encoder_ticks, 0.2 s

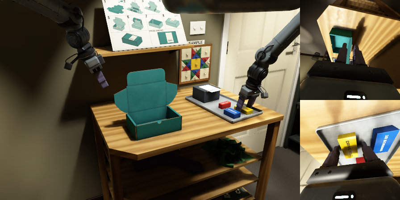R joints 38 68 -93 83 -22 -13 93, 366 -479 827, 24 2 -97, -7 100 0, 69. L joints 78 51 -101 97 -56 5 43, 472 216 1033, -1 -36 -93, 100 -2 0, 22. Torso joints 775. Base. Camera -427 384 1308, 86 -36 -37, -40 -92 -3
2482,2816,993,2994,1795,1900,3103,69,2930,2632,901,3149,1411,2110,2533,22,775,0,0,2048

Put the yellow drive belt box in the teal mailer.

2482,2816,993,2994,1794,1899,3103,29,2930,2632,901,3149,1411,2110,2533,22,775,0,0,2048
